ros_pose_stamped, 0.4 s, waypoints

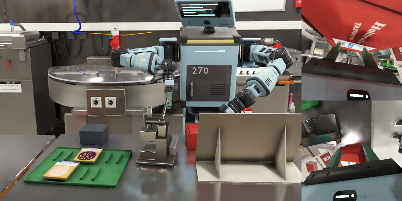R 437 -225 1024, 38 3 -92, -92 -6 -38, 66. L 526 -12 950, 6 -77 -64, 100 8 1, 66. Base. Camera 2194 -175 1493, -97 -8 -24, -8 100 -1
right_pose: {position: {x: 0.4371, y: -0.2252, z: 1.0238}, orientation: {x: -0.716, y: 0.671, z: -0.133, w: 0.143}}
right_gripper: {position: 0.0660}
left_pose: {position: {x: 0.5257, y: -0.0120, z: 0.9501}, orientation: {x: 0.616, y: 0.663, z: -0.287, w: 0.315}}
left_gripper: {position: 0.0665}
base: {forward: 0.0000, left: 0.0000, turn_left: 0.000}

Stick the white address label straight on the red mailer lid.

right_pose: {position: {x: 0.4375, y: -0.2254, z: 1.0238}, orientation: {x: -0.716, y: 0.671, z: -0.133, w: 0.143}}
left_pose: {position: {x: 0.5140, y: 0.0103, z: 1.0022}, orientation: {x: 0.616, y: 0.665, z: -0.289, w: 0.309}}
